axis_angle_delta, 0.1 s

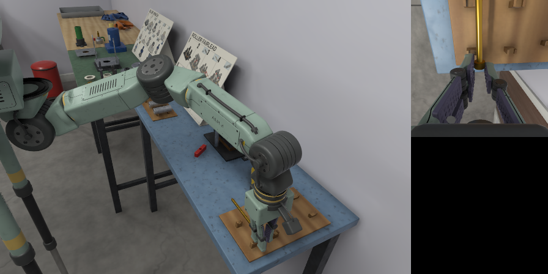R 635 -490 59, 8 0 -100, 100 -4 8, 14. Base. Camera 315 -775 603, 40 72 -56, 88 -47 3

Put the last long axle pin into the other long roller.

position: 3.2 4.6 0.6; rotation: -0.08 0.95 0.30 1.7; gripper: 0.7
base: 0.0 0.0 0.0
